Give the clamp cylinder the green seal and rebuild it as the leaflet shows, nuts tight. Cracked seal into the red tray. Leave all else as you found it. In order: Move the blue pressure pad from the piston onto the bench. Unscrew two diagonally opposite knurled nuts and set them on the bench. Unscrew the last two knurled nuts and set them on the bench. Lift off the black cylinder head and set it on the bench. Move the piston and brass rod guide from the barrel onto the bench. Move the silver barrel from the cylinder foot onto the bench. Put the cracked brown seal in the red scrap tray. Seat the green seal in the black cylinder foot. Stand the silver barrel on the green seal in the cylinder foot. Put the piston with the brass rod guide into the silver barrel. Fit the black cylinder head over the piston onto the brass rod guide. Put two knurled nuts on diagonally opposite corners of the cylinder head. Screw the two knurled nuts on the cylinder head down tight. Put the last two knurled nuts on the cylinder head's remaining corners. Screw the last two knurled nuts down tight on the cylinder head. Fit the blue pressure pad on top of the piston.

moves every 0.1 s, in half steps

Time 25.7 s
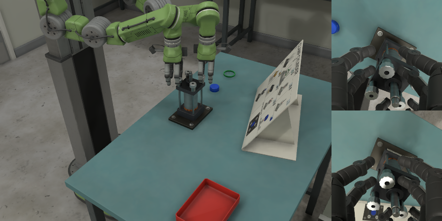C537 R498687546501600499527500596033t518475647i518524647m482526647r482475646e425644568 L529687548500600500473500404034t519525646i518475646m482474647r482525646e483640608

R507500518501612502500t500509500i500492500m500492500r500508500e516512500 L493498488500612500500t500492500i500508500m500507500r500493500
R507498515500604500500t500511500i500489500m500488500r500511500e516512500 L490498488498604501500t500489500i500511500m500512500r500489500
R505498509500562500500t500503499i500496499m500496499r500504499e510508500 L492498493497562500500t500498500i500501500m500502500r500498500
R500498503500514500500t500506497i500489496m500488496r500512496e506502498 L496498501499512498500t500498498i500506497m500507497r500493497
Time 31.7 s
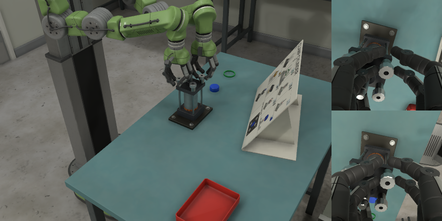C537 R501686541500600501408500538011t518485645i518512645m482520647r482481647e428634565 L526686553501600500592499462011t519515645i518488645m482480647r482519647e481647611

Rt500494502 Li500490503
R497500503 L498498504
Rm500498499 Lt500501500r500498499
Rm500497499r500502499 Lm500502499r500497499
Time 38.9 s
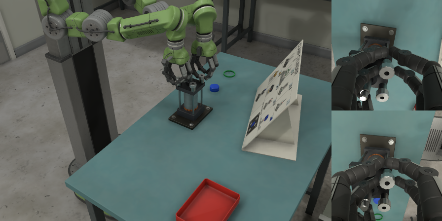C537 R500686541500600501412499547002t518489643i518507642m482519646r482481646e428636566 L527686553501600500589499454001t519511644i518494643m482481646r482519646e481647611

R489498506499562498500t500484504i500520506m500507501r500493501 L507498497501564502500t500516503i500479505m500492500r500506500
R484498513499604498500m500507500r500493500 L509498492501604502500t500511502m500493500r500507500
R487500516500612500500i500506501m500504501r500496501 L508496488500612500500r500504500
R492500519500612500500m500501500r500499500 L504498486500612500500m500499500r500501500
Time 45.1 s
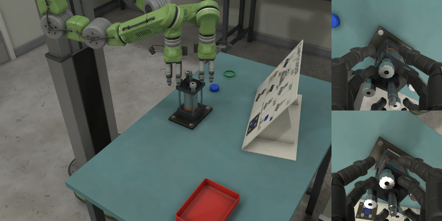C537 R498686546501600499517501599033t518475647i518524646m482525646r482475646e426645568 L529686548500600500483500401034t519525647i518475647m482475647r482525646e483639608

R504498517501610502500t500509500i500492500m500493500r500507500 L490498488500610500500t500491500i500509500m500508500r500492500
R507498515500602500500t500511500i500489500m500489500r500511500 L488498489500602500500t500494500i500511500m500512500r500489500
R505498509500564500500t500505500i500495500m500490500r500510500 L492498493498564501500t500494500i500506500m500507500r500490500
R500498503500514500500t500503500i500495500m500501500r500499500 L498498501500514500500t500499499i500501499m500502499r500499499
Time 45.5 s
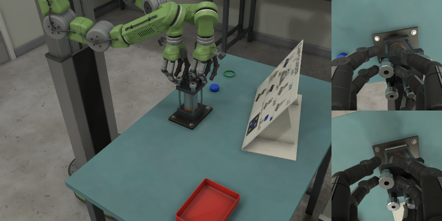C537 R499686549500600499575501566014t518485647i518516647m482519647r482480648e429648568 L527686546500600500425500434017t519517647i518484647m482480648r482519647e482635607

R492500496500456500500t500504498i500494498m500493497r500508497 L502498509500456500500t500494498i500507497m500509496r500492497
R490500490500412500500t500511495i500484493m500482492r500519492 L506498513499412498500t500488495i500517493m500519492r500482492
R490498488500392500500t500517491i500477487m500473487r500528487 L505498516499392498500t500482492i500525488m500529487r500472487
R493498485500390500500t500514493i500480489m500471486r500529486 L502498519500390500500t500486493i500520489m500529486r500471486
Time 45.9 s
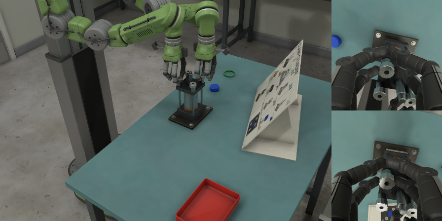C537 R498686547500600500533500595000t518493643i518505642m482518646r482482646e427646568 L528686548500600500467500405000t519507643i518496642m482482646r482518646e482638608

R497498484500390500500i500485492 L499498518500390500500i500515491
R500496484500390500500m500472487 L497498518500390500500t500490495i500514492
R504496486500388500500 L492498519500388500500
R507498487499388498500t500510495 L491498518500388500500
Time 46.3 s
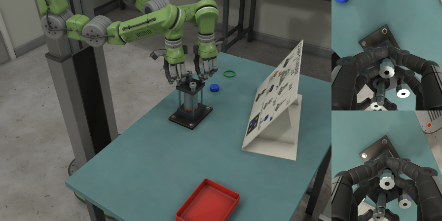C537 R498686543500600500453500588000t518494643i518505642m482518646r482482646e427642566 L528686551500600500547500412000t519507643i518496642m482483646r482519646e482643610

R510498490500390497500t500505498i500492496m500478491r500522491 L487498516500390500500t500495497i500508496m500521491r500478491
R509496492500406500500t500495501i500504501m500490497r500509497 L487498513500406500500t500504501i500495502m500509497r500490497
R501496502500480500500t500483503i500518504m500504500r500495500 L497498505501480502500t500516503i500481505m500495500r500504500
R491498508499562498500t500483503i500520504m500507500r500492500 L506498498501562502500t500517503i500480504m500492500r500506500
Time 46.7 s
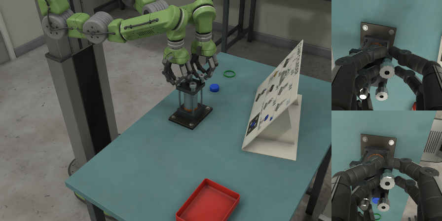C537 R500686541500600501414499551006t518487644i518510643m482520646r482481646e428638565 L527686553500600500586499449007t519513644i518490644m482481646r482520647e481646612

R486498514499604498500i500515503m500507500r500492500 L509498492500606500500i500485503m500492500r500507500
R488498517500612500500r500495501 L508496488500614500500i500493501m500495500
R491500518500612500500m500501500r500499500 L504498486500612500500m500499500r500501500
R494500518500612500500 L500498484500610500500
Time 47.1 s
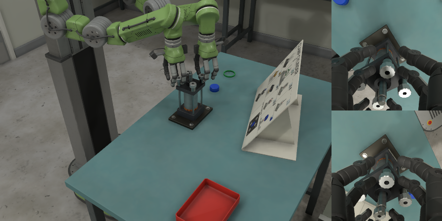C537 R498686544501600500475501597032t518476646i518524646m482526646r482474647e426644567 L529686550500600500524500403033t519525646i518476647m482474646r482526647e482641610

R498500517501612502500m500499500r500501500 L497498484499612498500
R502500519501612502500t500502500i500498500m500498500r500502500 L496496485499612498500t500498500i500503500m500502500r500497500
R505500519500610500500t500508500i500493500m500492500r500508500 L493500488500612500500t500492500i500509500m500507500r500492500
R507498515500602500500t500511500i500489500m500489500r500512500 L490498490500604500500t500489500i500511500m500511500r500488500
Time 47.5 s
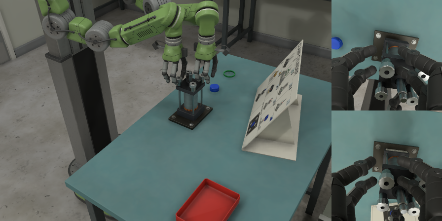C537 R498686548500600500555500584027t518478646i518522646m482523646r482477646e428648568 L528686547500600500445500416028t519522646i518478647m482477646r482523647e482636608

R503498507500564500500t500502500i500498500m500497500r500503500 L491498495498564501500t500496500i500505500m500510500r500495500
R498498504500514500500t500505497i500491496m500490496r500511495 L496498501498512501500t500496500i500504500m500499500r500500499
R493498498500456500500t500511494i500482492m500480491r500521490 L503498507499456498500t500497499i500506498m500507498r500491497
R490498490500412500500t500516492i500476488m500473487r500528486 L506500513499412498500t500489496i500516493m500518493r500481493
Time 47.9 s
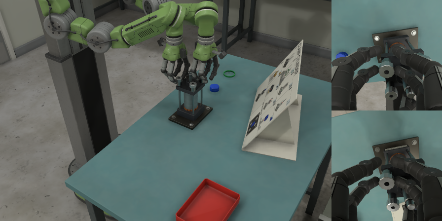C537 R499686548500600499567501575005t518488643i518510643m482518646r482481646e428649568 L528686546500600500433500425012t519515646i518486646m482481647r482520647e482635608

R490496488500392500500t500511495i500483492r500527487 L505498516500392500500t500484492i500524487m500527487r500471487
R493496485500388500500i500490495 L502498519500388500500t500486492i500521488m500529485r500470485
R497496484500390500500 L499498518500390500500t500490494i500515491m500528486r500470485
R500496484499390498500r500526488 L496496521500390500500t500490495i500514492
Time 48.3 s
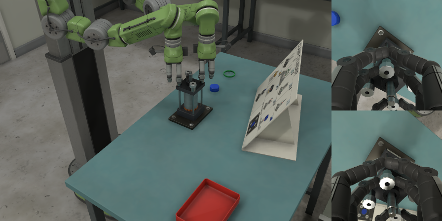C537 R498686545500600500492500600000t518492642i518504640m482518646r482482645e427645567 L529686549500600500508500400000t519507643i518497641m482482646r482518646e482640610

R504496486499390498500 L492496519500390500500
R506496488500390500500t500506497 L491498518500390500500r500470486
R510496490500390500500t500503499i500496498m500480492r500520492 L487498516500390500500t500495498i500508497m500521491r500477490
R512496493499396498500t500495503i500507504m500491498r500509498 L486496514501396502500t500504501i500495502m500509497r500490496e498522501
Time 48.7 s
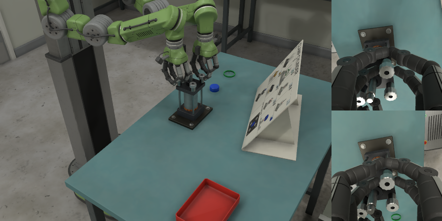C537 R499686542500600500429499570000t518492642i518504640m482518646r482482645e428640566 L527686552501600499571499430000t519508643i518497641m482482646r482518646e481645612

R506496498499434498500t500490505i500514506m500499501r500501501 L489498509501434502500t500510503i500486505m500500501r500499500
Rt500490504i500514506m500499501r500500501 Lt500510503i500485505m500499501r500499500
R498498501t500494502i500509503m500499500 L498498504
hold
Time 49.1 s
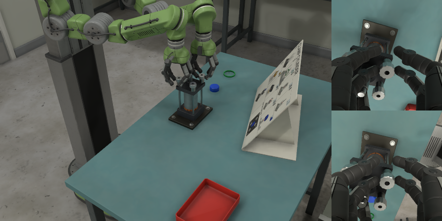C537 R500686541500600500407500537019t518482647i518517647m482520647r482480647e429639565 L526686553500600500593500463019t519518646i518483647m482481647r482521647e481647611

R497500503502508499500t500497500i500503500m500500499r500500499 L500498503500508500500t500503500i500496500m500498499r500500499
R492500506500546500500t500493500i500507500m500505499r500495499 L504498499500546500500t500507500i500493500m500493499r500504499
R488498510500586500500m500505499r500494499 L508498494500588500500t500506500m500492499r500505499
R487498513500606500500r500495500 L510498490500608500500m500496500
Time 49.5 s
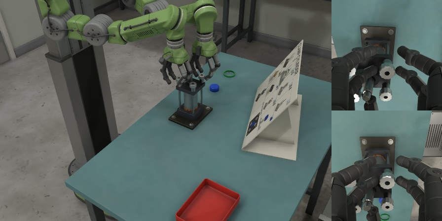C537 R499686542500600500424500565031t518476647i518523647m482524646r482477646e428641566 L527686552500600500576500435032t519524646i518477647m482476646r482524646e481645611

R487500516500612500500r500498500 L508498488500610500500r500502500
R491500518500612500500 L504496486499610498500
R494500518500610500500e501510504 L502498486499612498500e502490496
R498498517500612500500m500500501e502498506 L499498486498612501500e502480490
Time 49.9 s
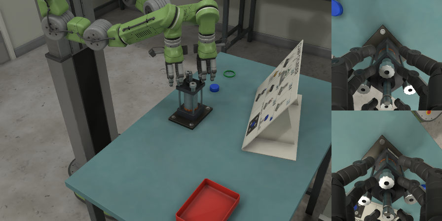C537 R498686545501600500496500600034t518475647i518525647m482525646r482475646e426646567 L529686549500600500503500400034t519525646i518475647m482474646r482525646e482641609

R501498517501612502500t500503500i500497500m500498501r500502501e505498503 L494498487500610500500t500498500i500503499m500502500r500498500e505486493
R507498518500612500500t500509500i500491500m500493500r500508500 L492496486499612498500t500492500i500509499m500508500r500493500
R505500516500602500500t500511500i500489500m500488500r500512500 L488500489500604500500t500489500i500511500m500511500r500489500
R505496509500562500500t500503499i500494499m500494499r500505499 L492496493500564500500t500498500i500501500m500502500r500498500
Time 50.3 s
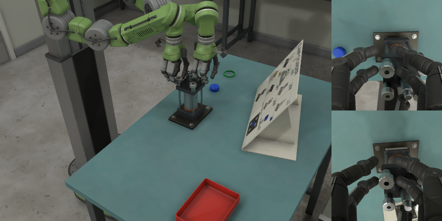C537 R499686548500600499569501572019t518483647i518518647m482520647r482480647e428647568 L528686546500600500431500428020t519518646i518482646m482480647r482520646e482637607

R500500503500514500500t500507497i500488495m500486495r500513495 L497498500500512500500t500496498i500507497m500508497r500492497
R493500498500456500500t500513493i500480490m500477489r500523489 L502498509497456500500t500491496i500516493m500518493r500482493
R490498490500412500500t500517492i500477488m500472486r500529486 L504498515497412500500t500483492i500525488m500527487r500473488
R490496488500392500500t500510495i500485492e496492495 L504498517500392500500i500520490m500528486r500473487e505506506
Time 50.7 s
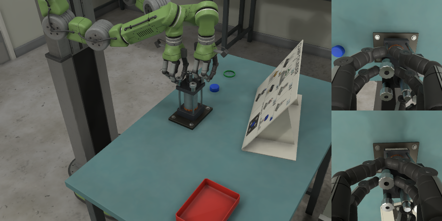C537 R498686548500600499551500586000t518492642i518503641m482518646r482481646e427647568 L528686547500600499449499414000t519508642i518496640m482482646r482519646e482639608

R493496485500390500500 L502498519501388502500t500492496i500511494m500527487
R497496484500390500500i500489494 L498496520500390500500
R500496484500390500500 L495496519500390500500
R503496485499388498500 L492498519500388500500
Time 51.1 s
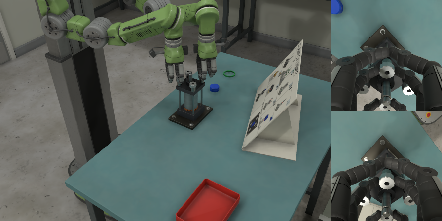C537 R498686544500600500472500596000t518492642i518503641m482518646r482482646e427643567 L529686550500600499528499404000t519508642i518497640m482483646r482519646e482642610

R507498487499388498500m500473487r500527487 L490498516500388500500i500510495m500526488r500473488
R510496490500390500500t500504498i500495497m500479491r500521491 L487496516501390502500t500497499i500504499m500520492r500479492
R509496492500406500500t500495502i500507503m500492497r500508497 L486496511501406502500t500506503i500492504m500507498r500492498
R500498500499482498500t500484504i500520505m500506500r500494500 L495498504500482500500t500516504i500480506m500493501r500505500
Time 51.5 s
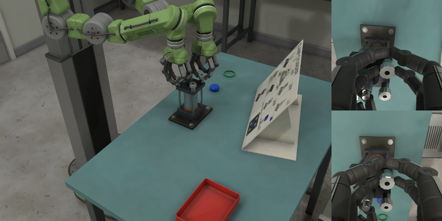C537 R500686541499600500413499549000t518491643i518505641m482519646r482482646e428639565 L526686553500600500587500451000t519510643i518495641m482482646r482519646e481646612

R489496509499562498500t500484504i500520506m500506501r500492501 L506498498500564500500t500515503i500479505m500492500r500506500
R486498514499604498500i500515503m500506500r500492501 L509498492501604502500m500492501r500506501
R488500514500612500500m500503501r500496501 L508498488500610500500i500494501m500496501
R491502518500612500500m500501500r500499500 L504498486500612500500m500499500r500501500
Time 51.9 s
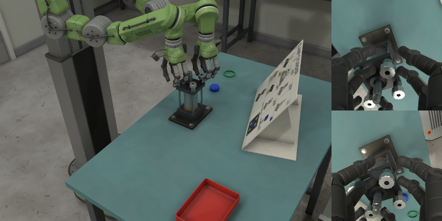C537 R498686543501600500456501590033t518476647i518524646m482525647r482474647e427643567 L528686551500600500544500410033t519524646i518476646m482474647r482525647e482642610

R494500518500612500500 L503498485499612498500
R498500517500612500500r500501500 L497498484499612498500
R501498517502612499500t500503500i500498500m500497500r500503500 L493498485499612498500t500498500i500503500m500503500r500497500
R505498519502610499500t500509500i500492500m500492500r500508500 L490498488500610500500t500492500i500508500m500509500r500491500
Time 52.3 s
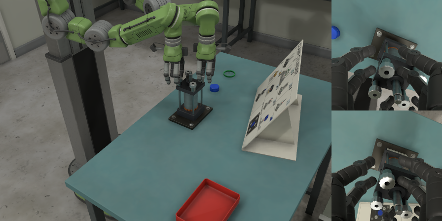C537 R498686547501600499537500593033t518476647i518525646m482525647r482475647e427648568 L528686547500600500463500407032t519524646i518476647m482475646r482525647e482637608

R507498515501602502500t500511500i500489500m500488500r500511500 L490498490500602500500t500491500i500508500m500509500
R505498509501564502500t500503499i500496499m500496499r500504499 L492498493500564500500t500495499i500509498m500508498r500492498
R500498503500514500500t500505497i500491496m500489495r500512495 L497498500500514500500t500491496i500517493m500517493r500483493
R493498495500456500500t500511494i500483492m500479490r500522490 L503498507497456500500t500485493i500524488m500527487r500473487
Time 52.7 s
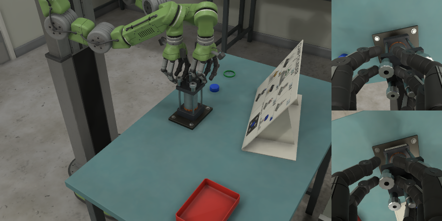C537 R499686549500600500575500566015t518485645i518516645m482519646r482480647e429650568 L527686546500600501425500433010t519514645i518488644m482481646r482519646e482635607

R490498490500412500500t500516492i500477489m500473487r500528486 L507496512499412498500t500486493i500521489m500528486r500472486
R490498488500392500500t500511495i500484492 L505496516500392500500t500492496i500511494m500527487r500473487
R493496485500388500500t500506497i500490495r500527487 L505496519500388500500i500510495
R497496484500390500500 L502496519500388500500
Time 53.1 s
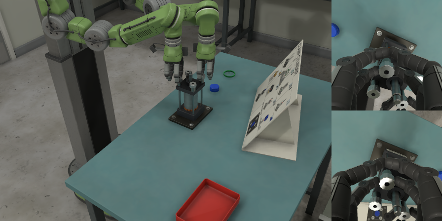C537 R498686546500600500513500599000t518493642i518504640m482518646r482482646e427647567 L528686548500600500487500401000t519508642i518497640m482482646r482518646e482639609

R500496484499390498500 L498496520500388500500
R504496486499390498500 L495496519500390500500
R507496487499390498500i500491496r500526488 L492496519500390500500m500526488
R510496490500390500500t500502499i500496499m500480492r500520492 L488496517500390500500t500497498i500504498m500520491r500479491
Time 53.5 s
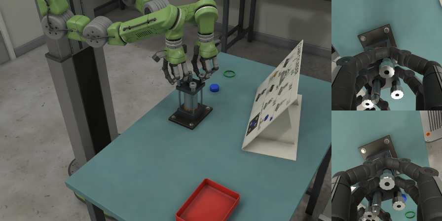C537 R499686542500600500436500577000t518493642i518504640m482518646r482482646e427642566 L527686551500600499563499423000t519508642i518497640m482482646r482518646e481644611

R511496494500404500500t500493503i500508504m500492498r500507498 L488496514500404500500t500505503i500492504m500507498r500492498
R501496502499480498500t500483505i500519506m500505501r500494501 L498496507501480502500t500515504i500479506m500494500r500505500
R489496509499564498500t500484504i500520505m500507500r500493501 L507498499503562500500t500515504i500479506m500492501r500506501
R486498514499604498500m500506500r500492501 L511498494502604499500m500492501r500507500
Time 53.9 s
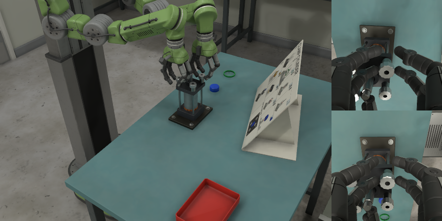C537 R499685542500600500424500565025t518478646i518519646m482522647r482478646e428641566 L527686552500600500576500435024t519521646i518481646m482478646r482522646e481644611

R488500517500612500500i500506501r500496500 L507498489500614500500i500494501m500496501r500504500
R491500518500612500500m500501500r500499500 L504498486500612500500m500499500r500501500
R495500517500612500500 L503498485500610500500m500501500
R498500517501612502500m500499500 L497498484500612500500
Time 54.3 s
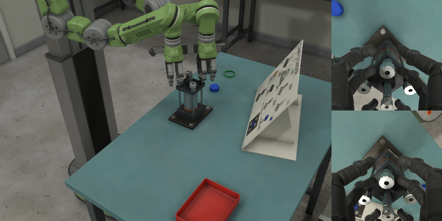C537 R498686545501600499496501600034t518475647i518525647m482526646r482475647e427647567 L529686549500600500504500400033t519525647i518475647m482474647r482526647e482639609

R501500517501610502500t500503500i500497500m500497500r500503500 L495498484500612500500t500496500i500503500m500503500r500497500
R504500517500610500500t500509500i500491500m500492500r500508500 L490498488498612501500t500491500i500509500m500508500r500492500
R507498515500604500500t500509500m500491500r500509500 L490498490497602500500t500494500i500506500m500506500r500494500
R503498510500564500500t500506498i500491497m500491497r500509497 L492498496499564498500t500494498i500510497m500510497r500490497
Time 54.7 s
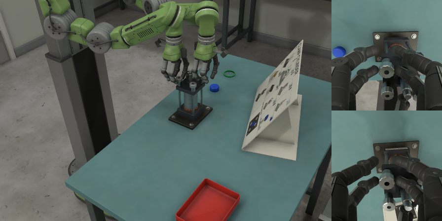C537 R499686548500600500569501572020t518483647i518518647m482520647r482480647e429650568 L528686546500600500431500428020t519518647i518481647m482480647r482520647e482635608

R500498503500514500500t500511495i500483493m500482493r500518493 L496498501500514500500t500488495i500518493m500519493r500481493
R495498497500456500500t500516492i500476488m500473487r500528487 L503498507500456500500t500482492i500526488m500528487r500472487
R490496490502412499500t500514493i500479489m500472486r500529486 L506496513500412500500t500485493i500521489m500529486r500471486
R490496488502392499500t500508496i500487493m500473487 L504496517500392500500i500513493
